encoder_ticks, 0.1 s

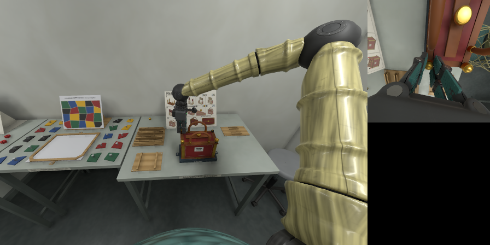R joints 133 35 43 112 -62 -63 169, 686 -160 178, 0 -1 -100, -92 40 0, 17. Torso joints 604. Base. Camera 135 -24 648, 78 -21 -59, -26 -97 0
3562,2441,2536,3318,1343,1331,3971,17,604,0,0,2048

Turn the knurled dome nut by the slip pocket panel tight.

3555,2449,2548,3318,1333,1322,3911,0,604,0,0,2048
